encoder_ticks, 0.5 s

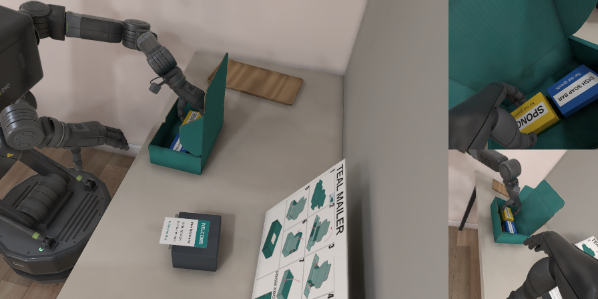R joints 70 47 -27 102 87 -87 -12, 522 -212 989, 10 14 -99, 57 81 17, 96, tips 15 -12 123, 21 106 124, 4 106 126, -13 107 121, -28 104 102. L joints 84 29 -68 85 47 -79 51, 646 129 854, -1 0 -100, -100 0 1, 51, tips 15 -12 124, 23 -78 126, 6 -78 125, -10 -43 56, -22 -42 51. Torso joints 189. Base. Camera 979 -756 1674, -17 68 -71, 96 28 4
2843,2585,1739,3212,3038,1063,1908,96,15,-12,123,21,106,124,4,106,126,-13,107,121,-28,104,102,3000,2378,1271,3013,2580,1150,2631,51,15,-12,124,23,-78,126,6,-78,125,-10,-43,56,-22,-42,51,189,0,0,2048

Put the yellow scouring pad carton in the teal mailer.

2843,2585,1738,3212,3038,1062,1908,96,15,-12,123,21,106,125,4,106,125,-13,107,121,-28,104,103,2997,2378,1270,3013,2578,1153,2632,51,15,-11,124,23,-79,126,6,-79,125,-10,-43,56,-21,-42,51,189,0,0,2048
